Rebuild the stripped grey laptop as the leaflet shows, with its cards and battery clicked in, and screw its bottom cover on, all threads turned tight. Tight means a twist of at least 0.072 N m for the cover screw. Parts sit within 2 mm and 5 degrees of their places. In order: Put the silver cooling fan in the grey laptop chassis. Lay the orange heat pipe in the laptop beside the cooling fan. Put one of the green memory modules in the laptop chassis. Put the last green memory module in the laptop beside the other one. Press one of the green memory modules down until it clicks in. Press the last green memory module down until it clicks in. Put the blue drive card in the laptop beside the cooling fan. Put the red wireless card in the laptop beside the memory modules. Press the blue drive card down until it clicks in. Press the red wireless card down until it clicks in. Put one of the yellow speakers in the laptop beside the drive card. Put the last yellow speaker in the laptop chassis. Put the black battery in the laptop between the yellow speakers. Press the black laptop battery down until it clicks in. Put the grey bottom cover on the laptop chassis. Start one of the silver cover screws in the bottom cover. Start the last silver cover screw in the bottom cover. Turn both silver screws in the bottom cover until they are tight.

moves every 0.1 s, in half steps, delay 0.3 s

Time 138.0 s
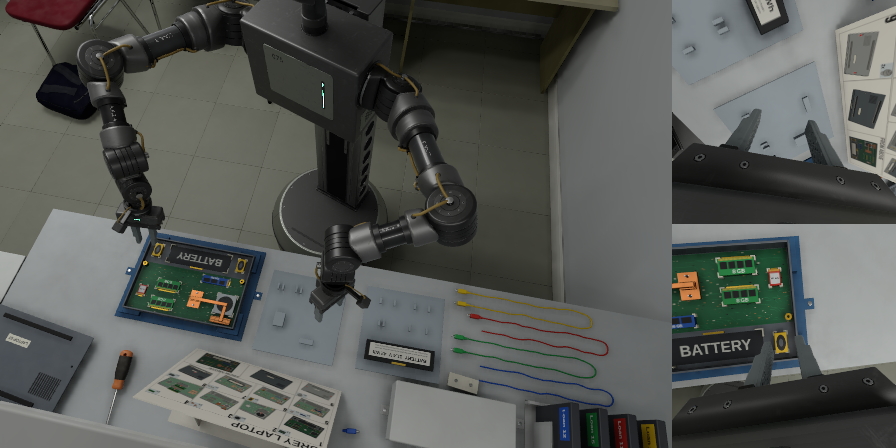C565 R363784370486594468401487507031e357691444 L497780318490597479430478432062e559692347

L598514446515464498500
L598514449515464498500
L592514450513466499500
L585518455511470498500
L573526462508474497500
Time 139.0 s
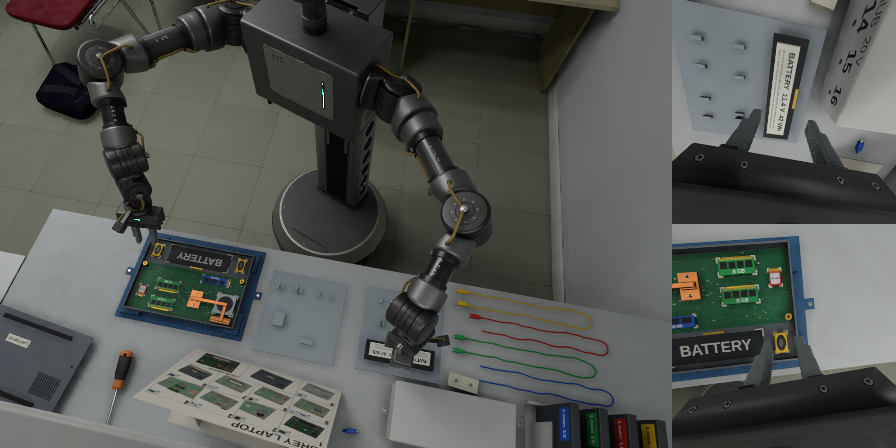C565 R363784370486594468401487507031e357691444 L542789295499600499478499403062e567700348

L503522498
L500514500500500500500
hold
L500502500
hold
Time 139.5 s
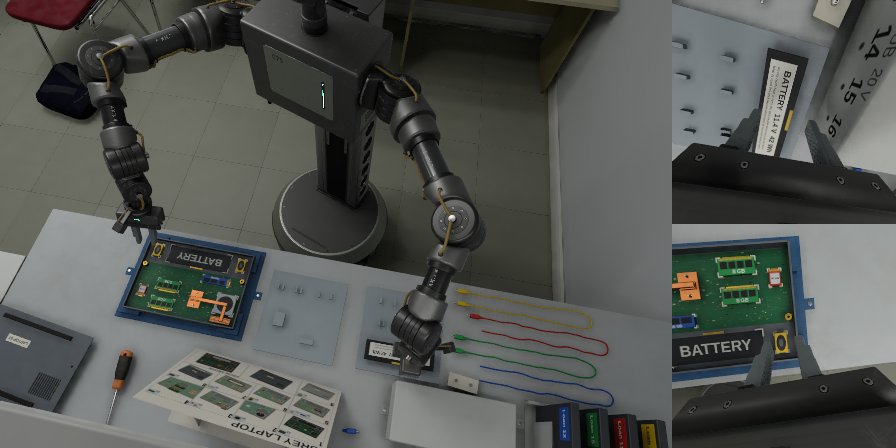C565 R363784370486594468401487507031e357691444 L546797292500600500483500401062e564705347

hold
hold
L492506510
L485514521
L486520523
L491522515
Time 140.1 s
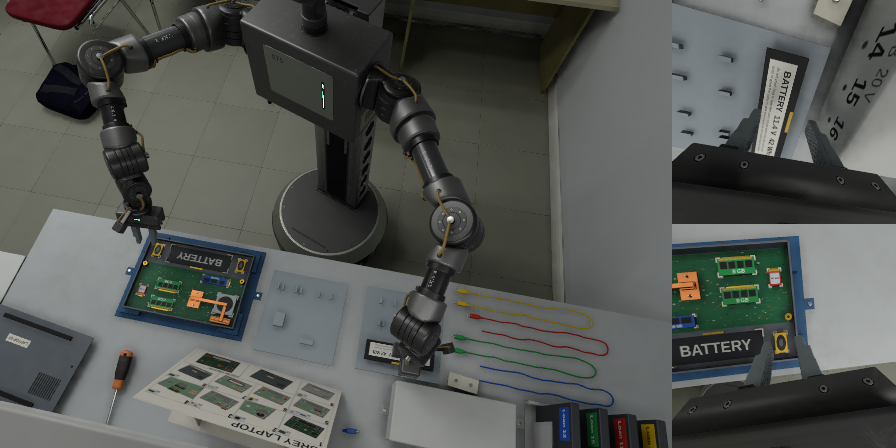C565 R363784370486594469401487507031e357691444 L546798292500600500483500401062e564705347

L495522508
L498520504
L500512500
hold
hold
